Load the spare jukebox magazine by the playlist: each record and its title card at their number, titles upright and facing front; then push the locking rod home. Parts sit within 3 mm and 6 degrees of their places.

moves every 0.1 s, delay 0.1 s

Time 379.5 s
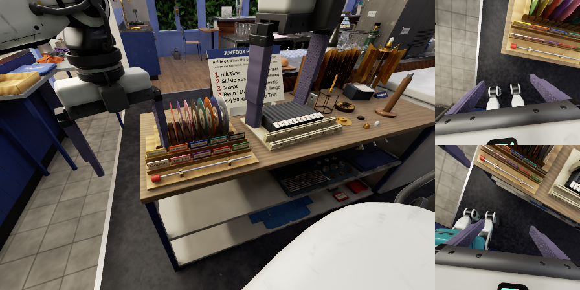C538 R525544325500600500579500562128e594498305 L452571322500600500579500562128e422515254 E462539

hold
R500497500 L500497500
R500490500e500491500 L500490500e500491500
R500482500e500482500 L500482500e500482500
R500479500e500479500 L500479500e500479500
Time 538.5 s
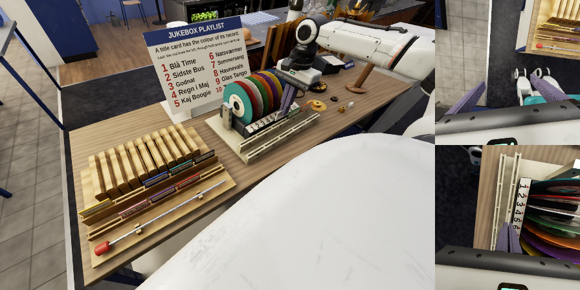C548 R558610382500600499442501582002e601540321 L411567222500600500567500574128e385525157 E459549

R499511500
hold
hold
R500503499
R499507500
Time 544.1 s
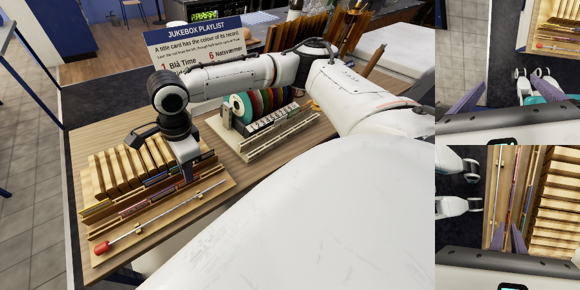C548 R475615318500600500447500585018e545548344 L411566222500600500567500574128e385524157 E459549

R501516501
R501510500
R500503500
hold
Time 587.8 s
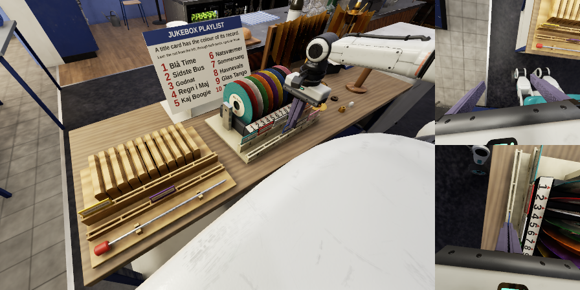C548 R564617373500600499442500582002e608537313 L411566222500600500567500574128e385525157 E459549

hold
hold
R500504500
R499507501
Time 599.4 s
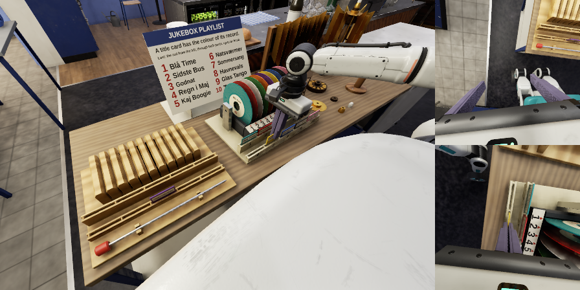C548 R547619361500600500443500582002e606538316 L411567222500600500567500574128e385525157 E459549

R500510500
R501509500
R500505500
hold
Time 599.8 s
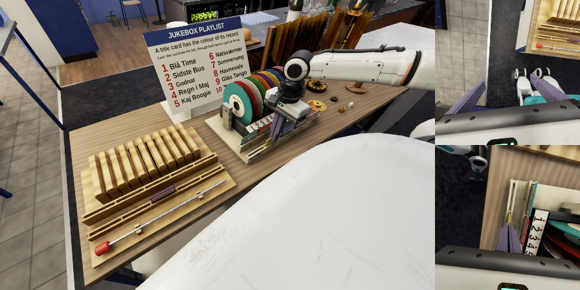C548 R547623361500600500442500581002e605539316 L411567222500600500567500574128e385525157 E459549

hold
R500500500500500500511
hold
hold
hold
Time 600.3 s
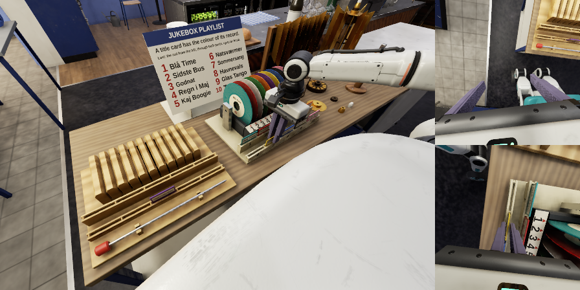C548 R547623361500600500442500581013e605539317 L411567222500600500567500574128e385525157 E459549

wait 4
R500498500
R500491500
R500482500
R499471500
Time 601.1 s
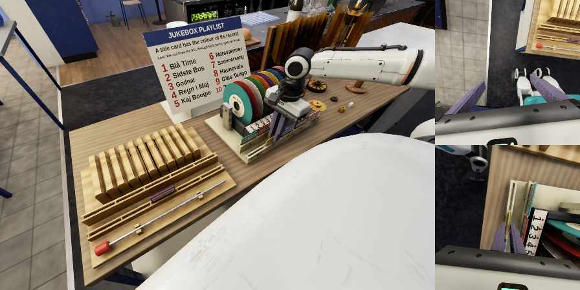C548 R547621361500600500442500582013e605538316 L411567222500600500567500574128e385525157 E459549

R497465498500500500505e501501500
R488469493e498503503
R478479487e493504510
R467489480499501499500
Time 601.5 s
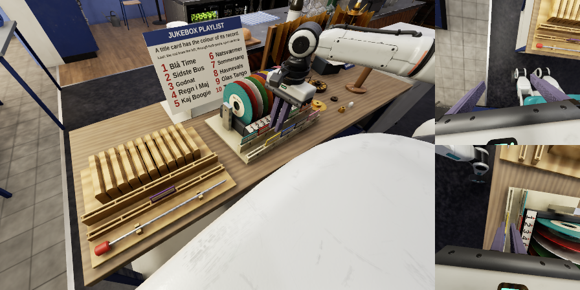C548 R544607359500600500442499582018e606538316 L411567222500600500567500574128e385525157 E459549

R459496475
R456499474
R456499473
R456498473500501501500
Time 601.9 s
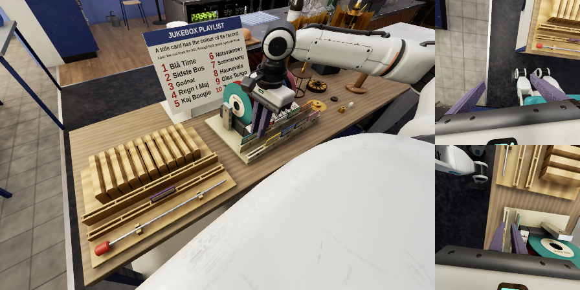C548 R528605350501600500443500582018e598541324 L411567222500600500567500574128e385525157 E459549

R456498474e466504524
R456498473499501500500e462504524
R456498473
R456499473
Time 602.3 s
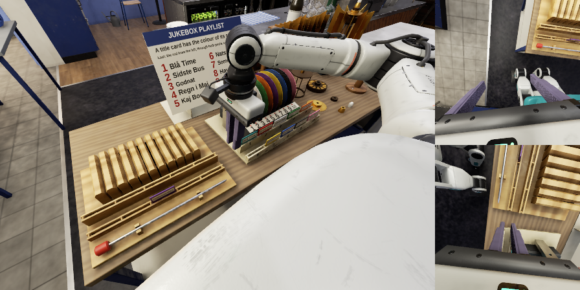C548 R506604336501600500444500583018e583544335 L411567222500600500567500574128e385525157 E459549

R456498474500501501500
R456498474
R456498474
R456498474500501500500
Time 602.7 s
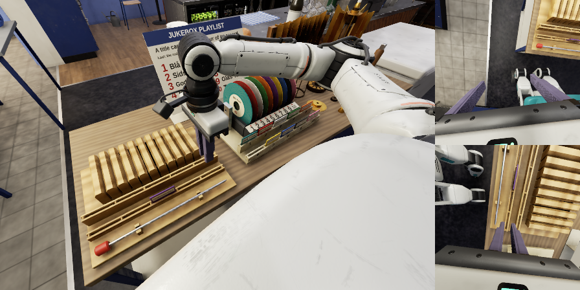C548 R487603324501600500445500584018e561547342 L411567222500600500567500574128e385525157 E459549

R456498473e449499503
R457499473499501501500
R458500475
R467505480
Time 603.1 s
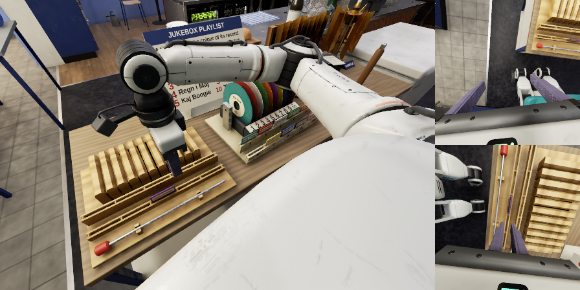C548 R469602314501600500446501584018e537547343 L411567222500600500567500574128e385525157 E459549

R478512486
R488519493500501501500
R494523497
R498522499
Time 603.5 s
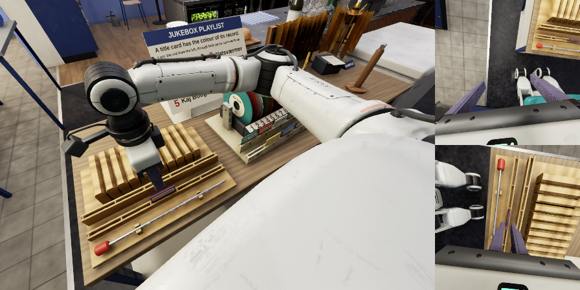C548 R459607307501600500447501585018e525550341 L411567222500600500567500574128e385525157 E459549

R500518500
R501511500
hold
hold
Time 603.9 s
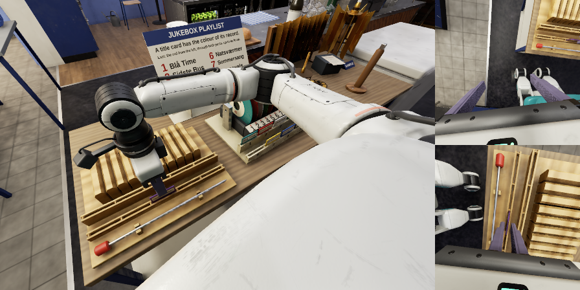C548 R458615307500600500447500585018e525554340 L411567222500600500567500574128e385525157 E459549

hold
R500507500
R499515501
R500518501
R500516500501499500500
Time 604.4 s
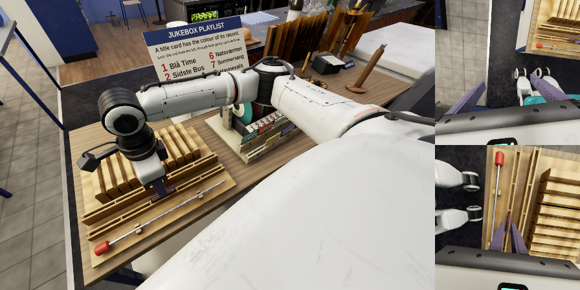C548 R458618307500600499447500585018e526556340 L411567222500600500567500574128e385525157 E459549

R500510500
R500503500500500500500
hold
R500500500500500500482
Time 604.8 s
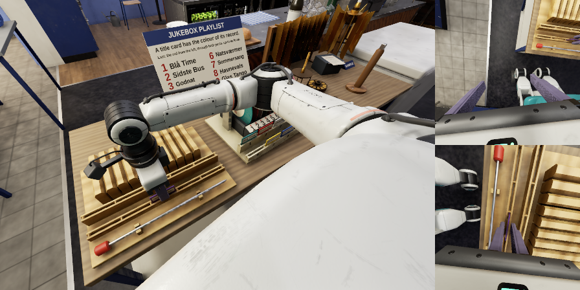C548 R458623307500600500446500584018e526558339 L411567222500600500567500574128e385525157 E459549

hold
hold
hold
hold
hold
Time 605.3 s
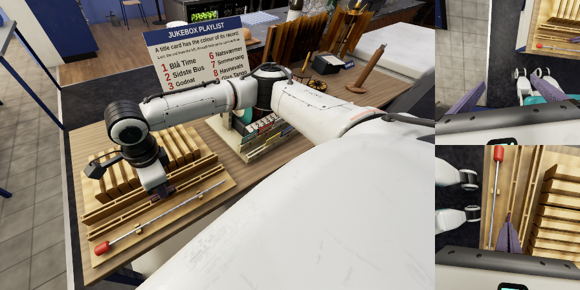C548 R458623307500600500447500585002e526558339 L411567222500600500567500574128e385525157 E459549

R500498500
R500491500
R500482500
R500472500e497484502
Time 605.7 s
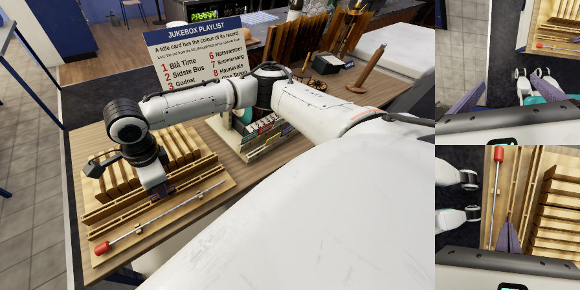C548 R458621307500600500447500585002e526557339 L411567222500600500567500574128e385525157 E459549

R501467501e499481503
R508470505
R517478510
R529487517
